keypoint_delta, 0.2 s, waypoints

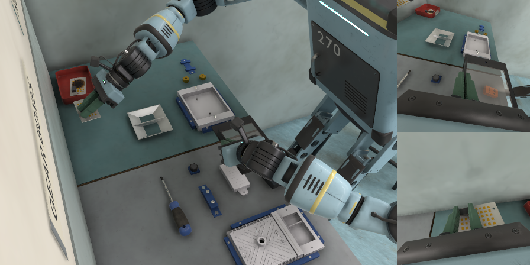R -319 742 788, -73 55 -39, -47 0 88, 21. L 94 757 682, -34 56 75, 91 1 41, 3. Base. Camera 873, 2 72 69, 100 -2 0

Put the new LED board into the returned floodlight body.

R501486501491500518511500481 L500497500497502497505503500 B500501500
